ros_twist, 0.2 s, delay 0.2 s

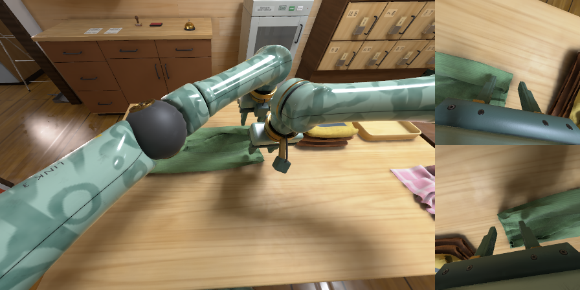R 500 -126 54, 30 6 -95, -12 99 2, 47. L 627 -116 51, 20 2 -98, 11 -99 0, 47. Base. Head 0 50. Camera 213 0 416, 64 0 -77, 0 -100 0

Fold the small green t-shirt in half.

right_twist: {linear: {x: 0.001, y: -0.002, z: -0.055}, angular: {x: 0.14, y: -0.09, z: -0.01}}
right_gripper: {position: 0.047}
left_twist: {linear: {x: -0.001, y: -0.001, z: -0.057}, angular: {x: 0.08, y: -0.07, z: 0.00}}
left_gripper: {position: 0.047}
cmd_vel: {linear: {x: 0.000, y: 0.000}, angular: {z: 0.00}}
head: {pan: 0.00, tilt: 0.00}
